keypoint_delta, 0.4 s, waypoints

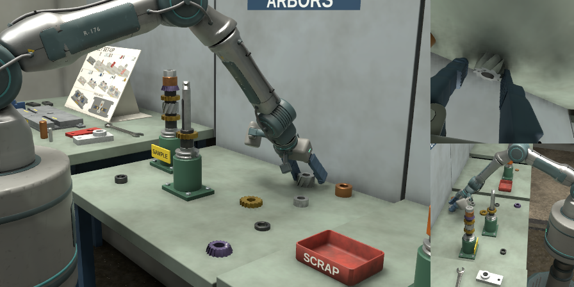R 234 448 1348, 34 77 54, -85 0 53, 63. Base. Camera 473, 0 26 97, 100 0 0

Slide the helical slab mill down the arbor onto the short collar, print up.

R500500500466501522534501480 B500500500
